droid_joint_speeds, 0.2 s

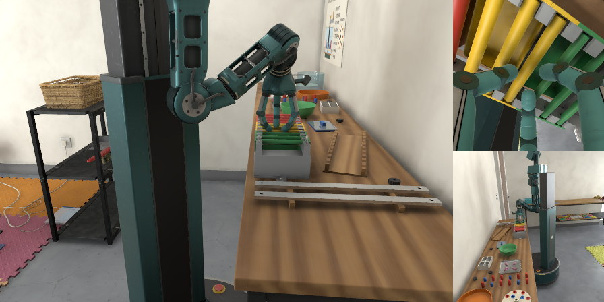R joints -65 -10 136 38 -101 132, 114 248 102, -3 3 -100, 64 -77 -4, 31, tips 0 -23 152, 20 12 153, -21 12 153. Torso joints 712. Base. Camera 679 -504 355, -67 66 -33, 70 71 -1

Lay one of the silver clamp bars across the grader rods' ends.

[0.00, 0.16, 0.24, 0.06, -0.31, 0.26, 0.80, 0.000, 0.000, 0.000, 0.000, 0.000, 0.000, 0.000, 0.000, 0.000, 0.000, 0.000, 0.000, 0.00]
